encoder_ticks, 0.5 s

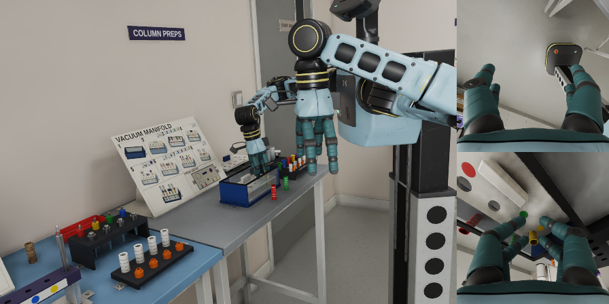R joints 88 49 -101 115 -89 85 -36, 379 -168 64, -17 -3 -98, 21 -98 -1, 20, tips 19 -18 131, 19 18 131, -19 17 131, -19 -14 130. L joints 110 104 -81 126 -76 116 -64, 291 418 265, 0 0 -100, 0 -100 0, 112, tips 19 66 131, 19 -66 131, -19 -66 131, -19 66 131. Torso joints 729. Base. Camera 416 1080 451, 6 -97 -23, -99 -4 -9
3045,2604,898,3354,1040,3010,1633,20,19,-18,131,19,18,131,-19,17,131,-19,-14,130,3305,3230,1126,3487,1185,3367,1315,112,19,66,131,19,-66,131,-19,-66,131,-19,66,131,729,0,0,2048

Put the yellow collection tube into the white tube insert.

3058,2606,905,3365,1049,3025,1628,21,19,-18,131,19,19,131,-19,19,131,-19,-24,132,3305,3231,1126,3488,1185,3367,1314,112,19,66,131,19,-66,131,-19,-66,131,-19,66,131,729,0,0,2048
